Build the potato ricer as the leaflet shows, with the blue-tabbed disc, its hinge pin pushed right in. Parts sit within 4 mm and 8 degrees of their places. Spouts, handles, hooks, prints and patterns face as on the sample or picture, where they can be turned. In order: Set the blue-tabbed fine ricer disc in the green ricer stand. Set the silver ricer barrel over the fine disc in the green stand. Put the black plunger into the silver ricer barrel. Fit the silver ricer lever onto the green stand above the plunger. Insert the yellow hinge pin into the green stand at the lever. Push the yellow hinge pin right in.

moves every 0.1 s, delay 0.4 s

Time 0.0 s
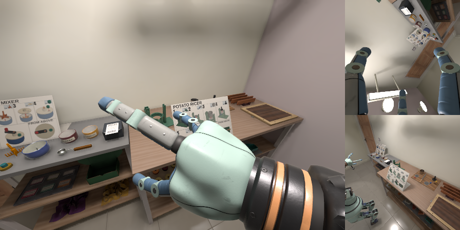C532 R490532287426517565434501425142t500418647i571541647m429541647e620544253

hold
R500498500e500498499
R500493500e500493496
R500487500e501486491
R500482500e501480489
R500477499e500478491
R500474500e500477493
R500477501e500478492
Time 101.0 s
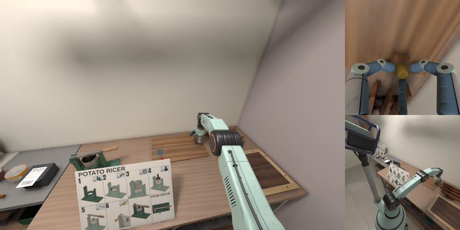C532 R551669432500597523500477597035t500475633i522513633m478513633e551584334

Rt500503500i496498500m504498500
Rt500503500i496498500m504498500
Rt500503500i495498500m504498500
Rt500498500i495497500m504498500
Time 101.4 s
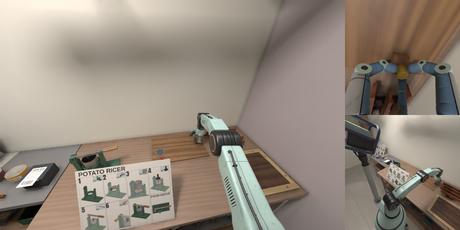C532 R551670432500597523500477597026t500480632i519511633m482510632e551584334

Ri500500499m504498500
Rt500502498i497498497m503498498
Rt500507496i492496494m507496494
Rt500510495i488494492m510495492
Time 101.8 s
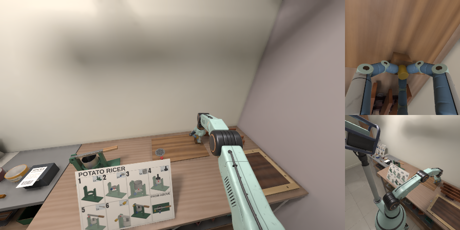C532 R551669432500597523500477597019t500482633i515509633m486508633e551584334

Rt500507496i491495494m508496494
Rt500507497i492495495m507496495
hold
hold
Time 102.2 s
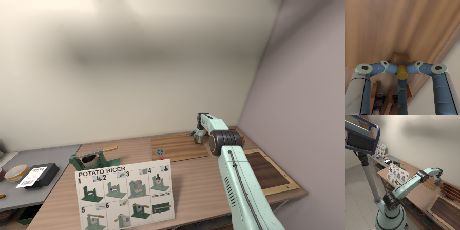C532 R551670432500597523500477597017t500481632i514508632m487507632e551584334

R500489500t500507496
R500477500
R500466500i492494494m508496495
R500463500i492495495m507497496
R500469500
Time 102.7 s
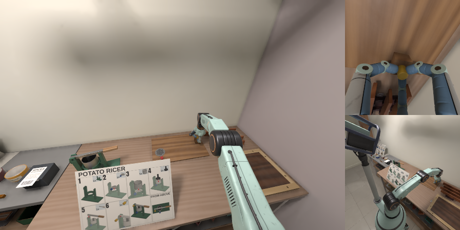C532 R551669432500597523500477597016t500482632i513508632m488507632e551584334

R500480500
R500490500
hold
hold
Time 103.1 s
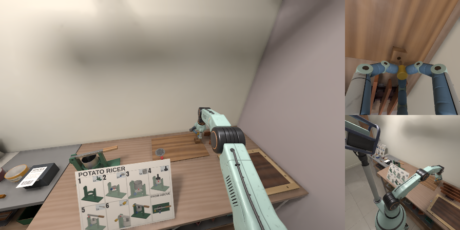C532 R551659432500597523500477597016t500482632i513508632m488507631e551578332

hold
B500501500
B500504500
R500500500 B500507500
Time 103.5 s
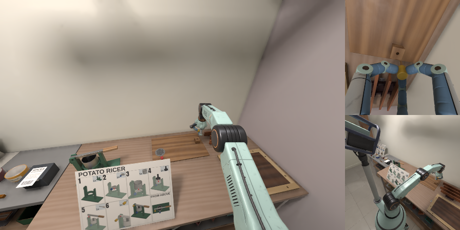C532 R551651431500597523500477597016t500482632i513508632m488507632e551576331

B500511500
B500514500
B500518500
B500521500
B500523500
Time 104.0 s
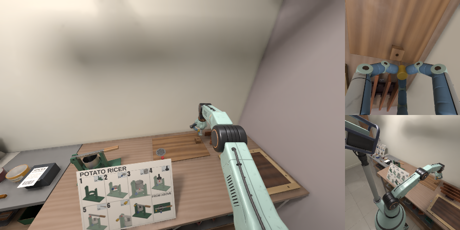C532 R551651431500597523500477597016t500482632i513508632m488507632e551576331

B499526500
B499529500
Rt500507495i493495496m507498497 B500532500
B500534500
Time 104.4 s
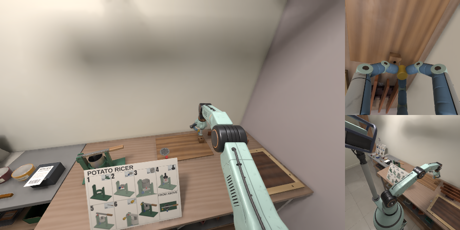C532 R551651431500597523500477597016t500482632i513508632m488507632e552576331

B500535500
B500537500
B500537500
B499538500
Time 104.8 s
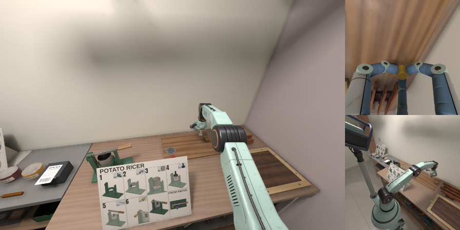C532 R551651432500597523500477597016t500482632i513508632m488507632e553576332

B499539500
B500538500
B500538500
B500538500
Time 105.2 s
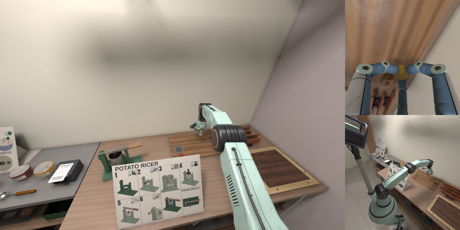C532 R551651432500597523500477597016t500482632i514508632m488507632e551576331

B499537500
B499535500
B500534500
B500531500
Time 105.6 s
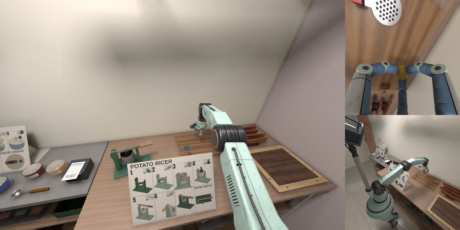C532 R551651431500597523500477597016t500482632i514508632m488507632e553576331

B500529500
B500527500
B500525500
B500521500
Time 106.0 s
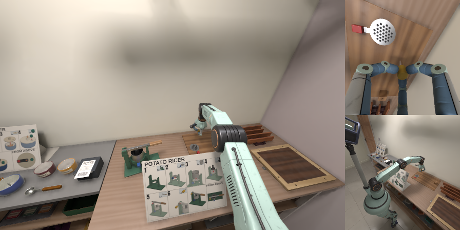C532 R551651432500597523500477597016t500482632i514508632m488507632e553576332

B500518500
B499515500
B499511500
B500507500
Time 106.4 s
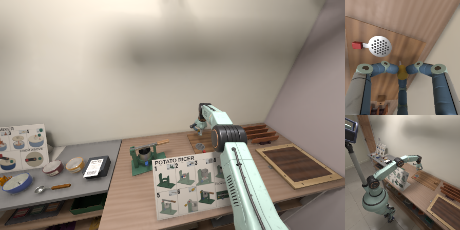C532 R551651432500597523500477597016t500482632i514508632m488507632e553576331

B500504500
hold
hold
hold
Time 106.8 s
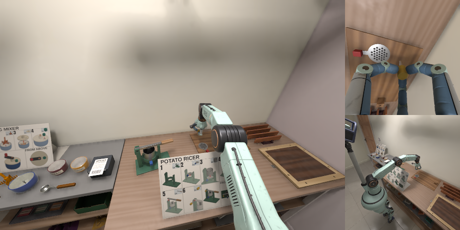C532 R551651432500597523500477597016t500482632i514508632m488507632e552576331

R490493493502503503500
R478486486504507506500
R469479478507509508500t500508494i492495495
R466478475508511510500i491495495m508497496
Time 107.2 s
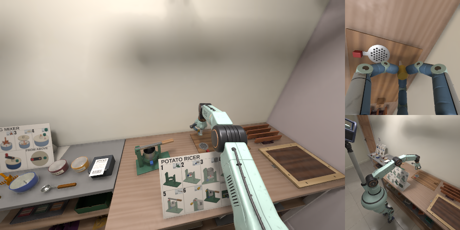C532 R551651432500597523500477597016t500482632i514508632m488507632e551576331

R466478475509511511500t500509493i490494493m509496495
R467479476509511510500t500510493m510496494
R466479476509511510500t500507495i493495495m507497496
R466480476510511510500m507497497
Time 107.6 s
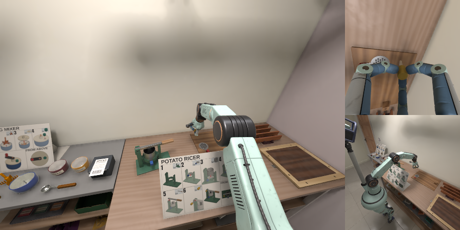C532 R541644425493595531513470594016t500483632i513508632m488507632e549561324

R465480477510511511500
R465480477510510511500
R466481477510510511500
R466481476510510511500
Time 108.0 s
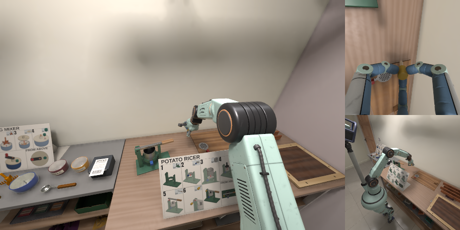C532 R526635415485587546534460585016t500483631i513509632m488508632e544542311

R465481476511509511500
R465482476511508512500
R464482476510508512500
R462481476511507512500
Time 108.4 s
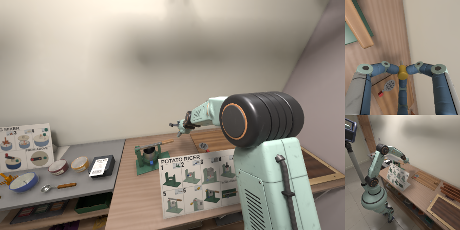C532 R511626405480576562554455572016t500483631i513509632m488508633e540531297

R462482475511507513500
R462484474511506514500
R461485474511505514500
R461487474510505513500i492494495m508496495
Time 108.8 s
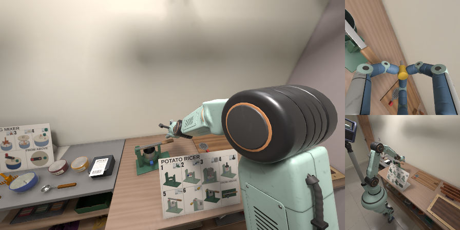C532 R495618394477561576570456556016t500483631i513509632m488508633e536525286

R459489471510505514500i492495495m508497495
R459493469510504514500
R459500468510503513500i492494495
R462508467509503511500t500508495i491494494m509496494
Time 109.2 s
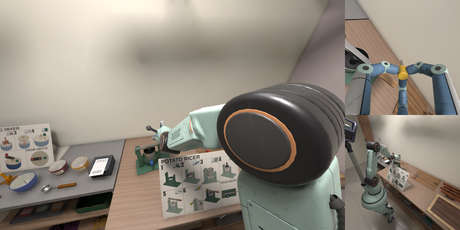C532 R479610383473542587583464543016t500483631i513509632m488508633e531522279

R469521468508503509500t500509494i489493493m510495493
R477532469507504507500t500508495i490494494m509496495
R486541472508506505500i489493493m510495494
R493546476509506503500t500506496i493495495m507497496
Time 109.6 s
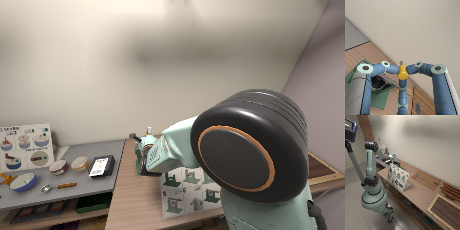C532 R461608369472524593591477533016t500483631i513509632m488508632e522524277

R498544481509506501500t500507495i491494494m508496495
R502538485508505501500t500506496i492495495m507497496
R502527490506504501500
R501515496
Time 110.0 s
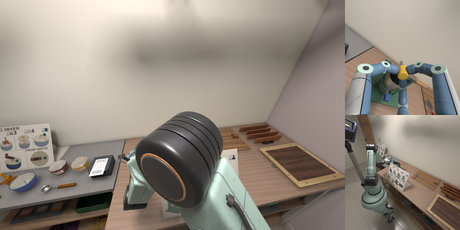C532 R453622356477511597596483524016t500483631i513509632m488508632e503534279

R501507500501501500500
R501504501
hold
hold
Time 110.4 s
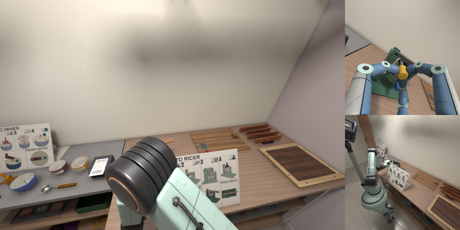C532 R453636350484501599597483516016t500483631i513509632m488508632e486551282

hold
R495501511500496500500
R490502521501493500500
R491502520501494500500i492494495m508497496
R494502513500495500500t500508495i490494493m509496494
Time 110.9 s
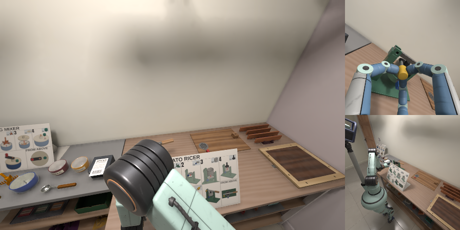C532 R453638351484500599597483516016t500483631i513509632m488508632e485554283

R497500507t500507496i492494495m508497495
R498500503t500506496i492495495
hold
R500500501
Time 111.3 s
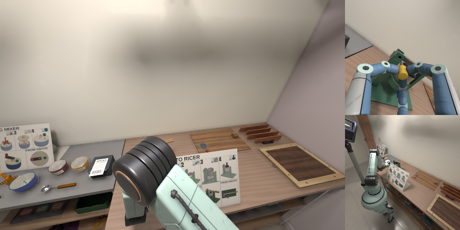C532 R450639357478499597596482522016t500483631i513509632m488508632e486555287

hold
hold
R499500504500499500500
R497499508
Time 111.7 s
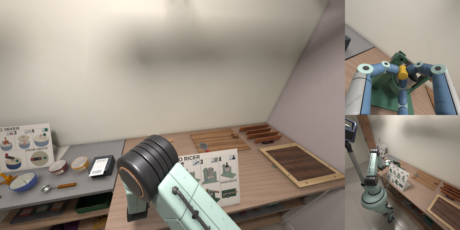C532 R449639359475500597595482524016t500483632i513509632m488508632e487556289

R497499510500499500500
R497500508
R498500505
R498500504
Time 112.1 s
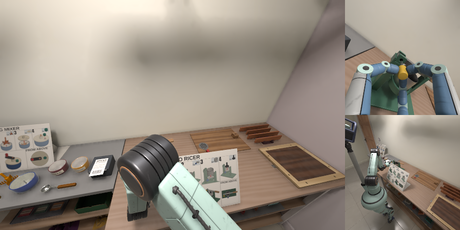C532 R449639360475500597595482525016t500483632i513509632m488508632e487556289

Rt500507495i490494494m509496495
Rt500508495i489493493m510495495
Ri488493492m510495494
hold
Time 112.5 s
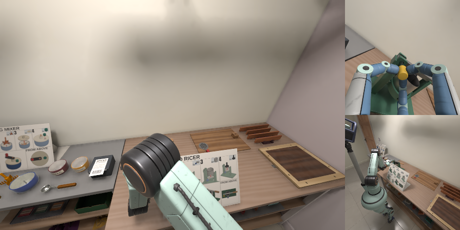C532 R447639363474500597595482526016t500483631i513509632m488508632e488556291

hold
R499500504
R498500506
R498500506
Rt500507495i491494494m509496495
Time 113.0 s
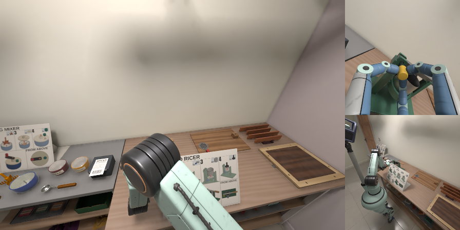C532 R447639363474500597595482526016t500483631i513509632m488508632e488556291

Rt500506496i492494495m508497496
R500500501t500507496i491494494m509496495
Rt500506496i492494495m508497496
Rt500507496i490494494m509496495
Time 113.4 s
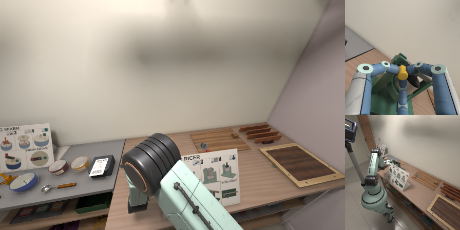C532 R447639365474499597595482526016t500483631i513509632m488508632e488557292

Rt500506496i492495495m507497496
Rt500502499i497498499m503499499
Rt500499500i501500500m499500500
Rt500497500i502501500m498501500
hold
Rm499501500
Rt500501500
Rt500501500
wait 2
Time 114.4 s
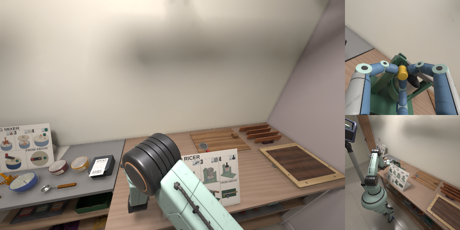C532 R447639365474499597595482526020t500481631i515510632m486509632e488557292

Rt500488501i511506500m489506500
R501500498t500485506i521512513m478512513
R501500497t500473513i529516514m470517514
R501500495t500464513i529516511m470517511
R503499490498499501500t500470508i523512504m477513504
R504498485495498501500
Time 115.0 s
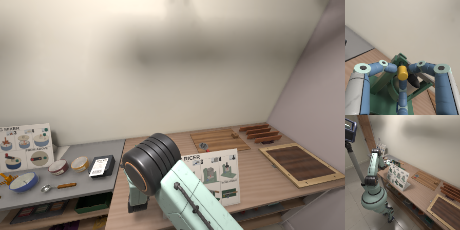C532 R447639365474499597595482526032t500475632i520513633m481512633e488557292

R503496487487496502500
R501494493478495504500t500498499
R500490498474494506500t500499500
R499489502474494507500
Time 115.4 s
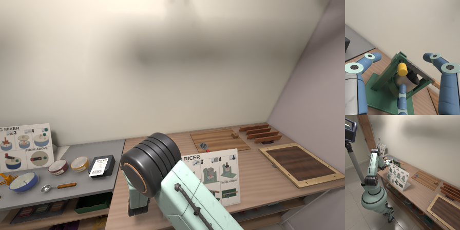C532 R448638361473501596595484527107t500438647i553531647m447531647e489556290

R498488505473495507500
R497488506473495506500
R496488507472495505500
R496489508472495503500
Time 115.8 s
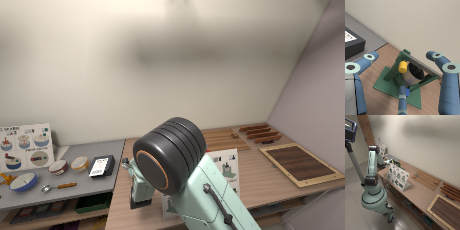C532 R448636359464529589593500537115t500434647i556532647m444533647e499541286

R496490509473495501500
R493489509473494499500
R492489510473493496500
R493490511473494493500
